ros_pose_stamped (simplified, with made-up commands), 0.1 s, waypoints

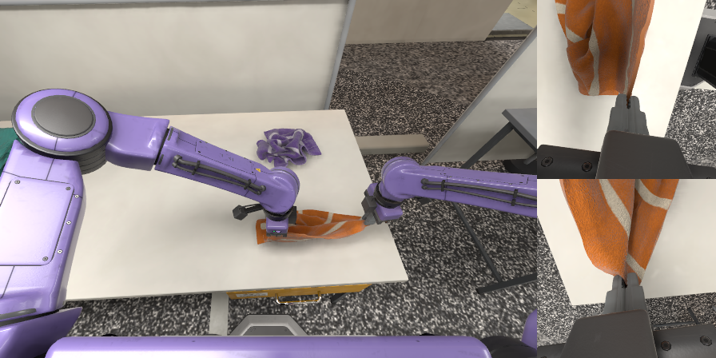R 421 -292 904, 0 0 -100, 99 13 0, 5. L 381 -22 919, 0 0 -100, -100 4 0, 3. Base. Head 0 54. Camera 123 0 1522, 58 0 -81, 0 -100 0
right_pose: {position: {x: 0.4210, y: -0.2920, z: 0.9039}, orientation: {x: 0.661, y: 0.751, z: 0.001, w: 0.002}}
right_gripper: {position: 0.0047}
left_pose: {position: {x: 0.3807, y: -0.0216, z: 0.9189}, orientation: {x: -0.694, y: 0.720, z: -0.002, w: 0.000}}
left_gripper: {position: 0.0026}
base: {forward: 0.0000, left: 0.0000, turn_left: 0.000}
head: {pan: -0.001, tilt: 0.950}

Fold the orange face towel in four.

right_pose: {position: {x: 0.4224, y: -0.2759, z: 0.9355}, orientation: {x: 0.671, y: 0.742, z: 0.001, w: 0.002}}
right_gripper: {position: 0.0063}
left_pose: {position: {x: 0.3799, y: -0.0055, z: 0.9493}, orientation: {x: -0.713, y: 0.701, z: -0.002, w: 0.000}}
left_gripper: {position: 0.0000}
head: {pan: -0.018, tilt: 0.945}
